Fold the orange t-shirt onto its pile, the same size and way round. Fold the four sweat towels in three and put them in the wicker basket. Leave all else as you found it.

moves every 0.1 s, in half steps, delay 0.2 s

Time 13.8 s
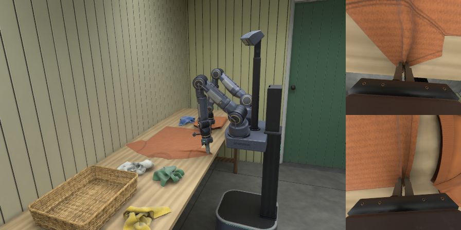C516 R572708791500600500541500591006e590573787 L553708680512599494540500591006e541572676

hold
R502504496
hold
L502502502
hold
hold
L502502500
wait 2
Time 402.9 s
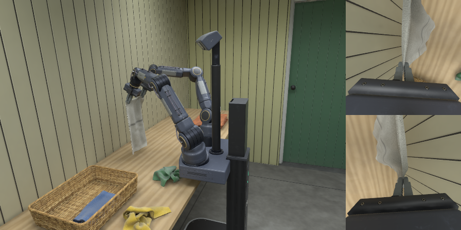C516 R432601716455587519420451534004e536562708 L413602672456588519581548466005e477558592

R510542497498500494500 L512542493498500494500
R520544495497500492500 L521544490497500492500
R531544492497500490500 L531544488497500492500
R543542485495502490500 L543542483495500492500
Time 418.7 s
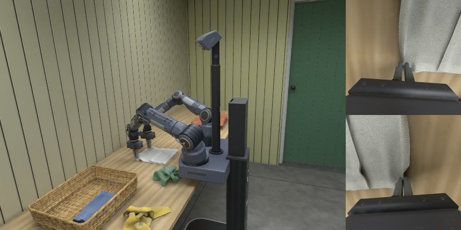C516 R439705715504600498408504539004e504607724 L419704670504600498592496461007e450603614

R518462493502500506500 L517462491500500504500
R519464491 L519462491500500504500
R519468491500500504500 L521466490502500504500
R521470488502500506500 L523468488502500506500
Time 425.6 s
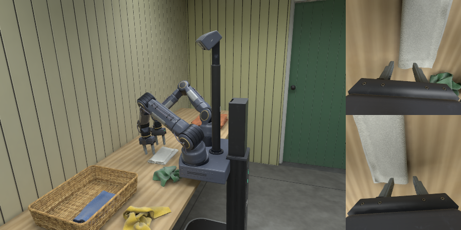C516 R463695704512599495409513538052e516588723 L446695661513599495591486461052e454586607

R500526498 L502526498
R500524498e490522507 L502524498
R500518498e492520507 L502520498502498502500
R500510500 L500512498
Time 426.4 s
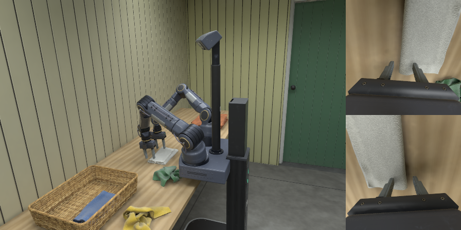C516 R463703704513599494409514539052e513594724 L446703662512599495591487462052e453591610

R502500498 L500500498
R502504498 L500502498
R502506498 L502506498
R502504498 L502506498
R502504498 L502504498
R502504498 L502504498
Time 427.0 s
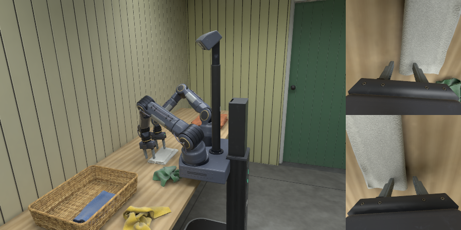C516 R463704704513599494409514539052e512595724 L446704662512599495591487461052e453591610

R502504498 L502504498
R502504498 L502504498
R502506498 L502504498
R502506498 L502506496
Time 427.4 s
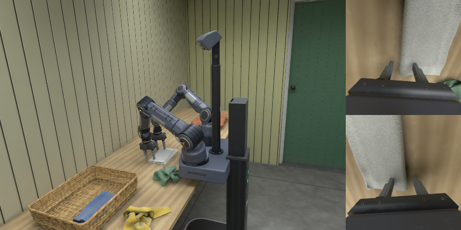C516 R463705704513599494409514539052e512595725 L446705662512599495591487461052e453592610

R502504498
R504504498 L502502498
L502502498
hold
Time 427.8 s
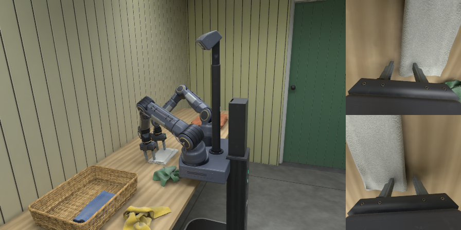C516 R463707704513599494409514539052e512596725 L446706662512599495591487461052e453593611

L502504498
R502502498502500500494 L502504498500500500495
R506502496 L504502496
R508502495500500500488 L508502495500500500489
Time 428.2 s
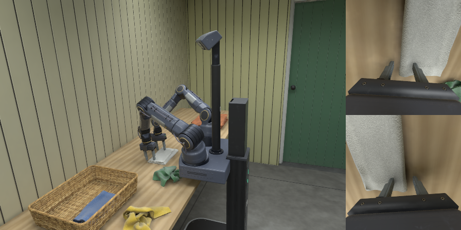C516 R464707704513599494409514539052e512596725 L446707662512599495591487461052e452593611

R510502495 L510502495
R508502495500500502491 L510500495500500502485
R508502495 L506500496
R508502495500500500492 L506502496502500502492
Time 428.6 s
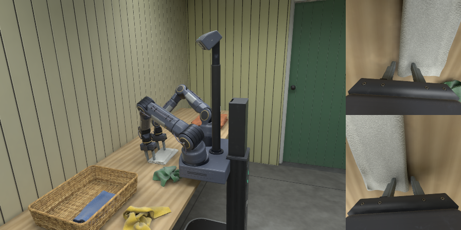C516 R465707703513599494409514539040e512596725 L447707661513599494591486461041e453593611

R510502495500500500500 L508502495
R508502495500500502493 L508502495500500500493
R510502495 L510502493
R512502495500500500490 L510502493500500500490
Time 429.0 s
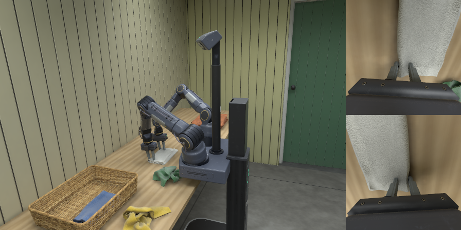C516 R466707703513599495409514539027e512595724 L448706661512599495591487461027e453592610

R516502493500500498490 L516502493500500500490
R520502493500500500492 L517502491500500500493
R518502495502500500492 L513500491500500500493
R512502499502500498495 L508502493500500500495
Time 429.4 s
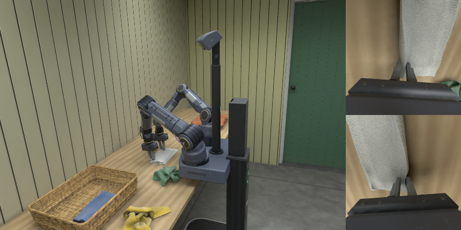C516 R467706702513599494409514539016e513594724 L450706660512599495591487462014e454591610

R506504500500500498495 L502504496500500500495
R504504500 L502504494498500500495
hold
hold
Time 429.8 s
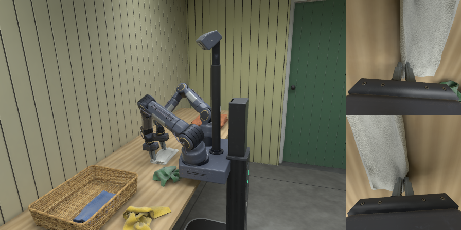C516 R469706701513599494409514539008e514593724 L451706660513599496591487462010e454590610

L502504496
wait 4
R506496500502500500500 L504498494500500502500
R506490500 L504490494
R508482499 L504482494
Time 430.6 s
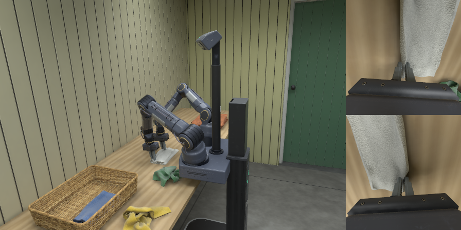C516 R469706701513599494409514539008e514593724 L452706660513599495591486462010e454590610

R506472500502500502500 L504474494500500502500
R506462498 L504464494
R506456498502500502500 L504456496500500504500
R504452498502498502500 L504450496
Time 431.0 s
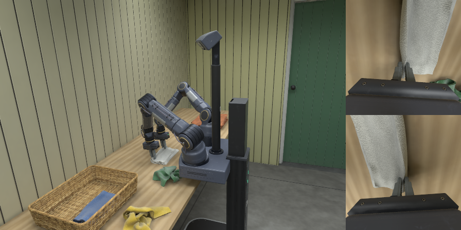C516 R470702701512599495409513539007e516590724 L452703659512599495592487462009e455587609

R502444498502498504500 L502444496500502504500
R500442498502500506500 L498442494502502504500
R498440498502500506500 L496440494502500506500
R492438497502500506500 L492438495503500508500
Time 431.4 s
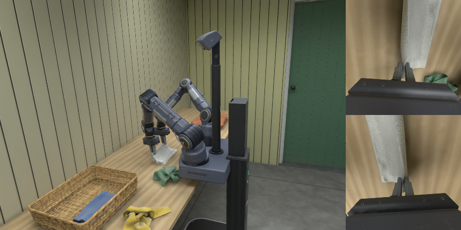C516 R470693701510599496408511538007e520583722 L452693659509599496592490461009e458580606

R488438495504500506500 L490438495503500508500
R485440493505500508500 L487440493503500508500
R485444493503500508500e521478488 L485444491502500506500
R483446491503500508500e517484491 L483446491503500508500
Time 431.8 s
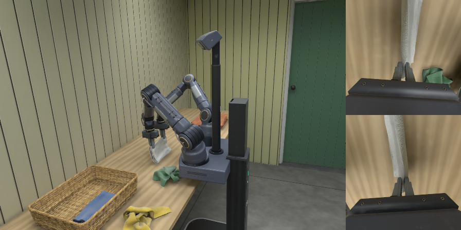C516 R469680700506600498408506539007e526575718 L451680658505600498592495461009e462572600

R481450491502500506500 L481450489503500508500
R477454488504500506500 L479454488503500508500
R475458484502500506500 L475458484502500506500
R470462480502500506500 L468460480502500506500
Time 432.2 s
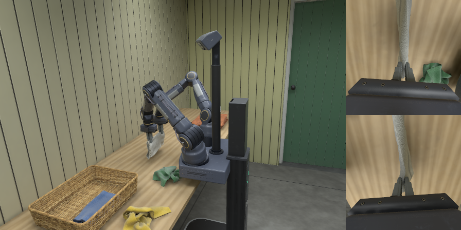C516 R465669699501600500408500539007e530570716 L447669657500600500592500461009e465566595

R464462477502500506500 L462460477
R460464473502500506500 L460464473502500506500
R456464471502500506500 L456464471502500506500
R454466469502500506500 L453464467502500506500
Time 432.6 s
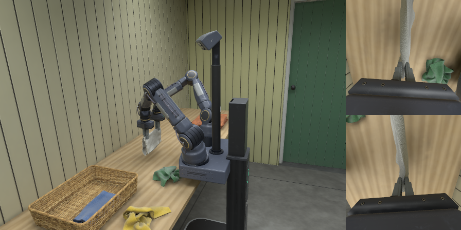C516 R459661696497600502408496539007e529568713 L441661653496600501592504461009e466563589

R453470467502500506500 L453468467500500506500
R451472465502500506500 L451472465502500506500
R451474465502500506500 L451474465502500506500
R453476465502500506500 L453476465502500506500
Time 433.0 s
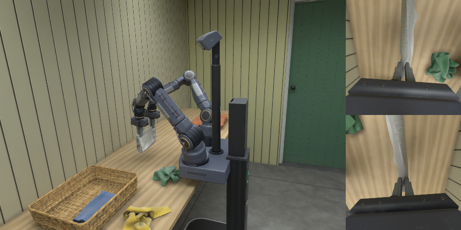C516 R449654690493600503408492539007e523568710 L431654647493600503592508461009e467561582

R455478467502500506500 L453478465500500506500
R458482469502500504500 L455482467500500506500
R456484469502500504500 L455482467
R458486469502500504500 L458486469502500504500
